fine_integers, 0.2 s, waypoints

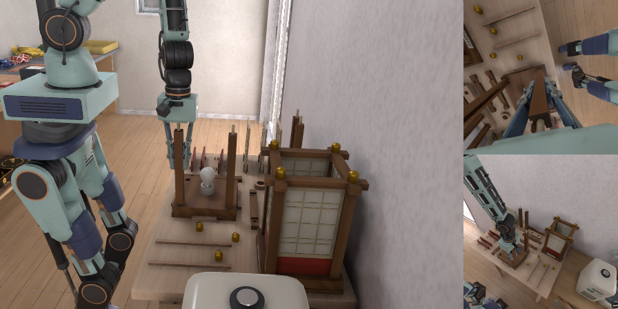R 335 -105 169, 0 0 -100, -100 3 0, 21. Base. Camera 473 -1001 601, 0 91 -41, 100 2 4
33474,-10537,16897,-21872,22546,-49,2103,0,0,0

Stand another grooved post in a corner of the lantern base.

33431,-10512,15949,-21893,22558,-62,925,-10,-6,1
